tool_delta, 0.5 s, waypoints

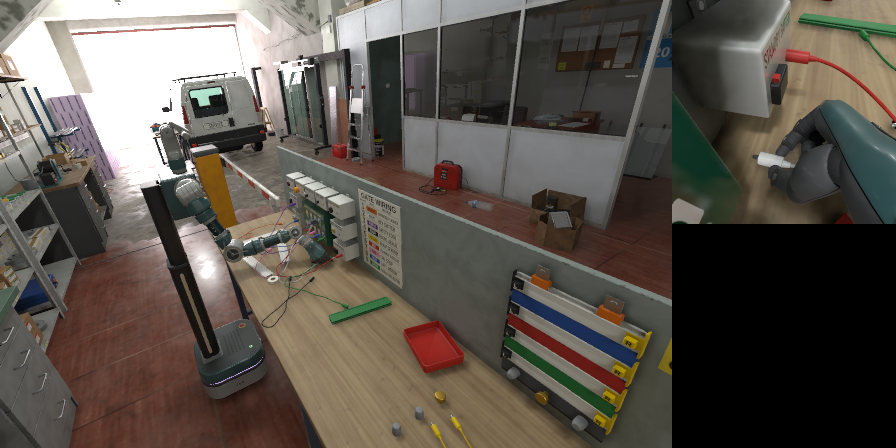R -127 889 1430, 52 81 27, 42 3 -91, 2, tips 16 34 123, 16 59 124, 6 44 64, -10 41 57, -22 41 52. Base. Camera 1763, -5 44 90, 99 11 0

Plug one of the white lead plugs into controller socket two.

R492509402499518501498t501507498i501493498m500501499r500501498l500500500 B500500500
